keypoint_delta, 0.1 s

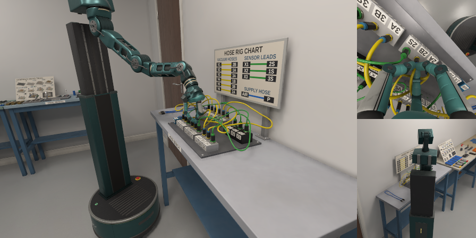R 64 264 816, 3 100 -1, -50 2 87, 0, tips 0 -10 151, 5 3 149, -7 4 150. Base. Camera 1230, -2 30 95, 100 6 0

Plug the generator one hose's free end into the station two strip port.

R497515500506500488490500517t500521487i477487482m524486480 B500500500
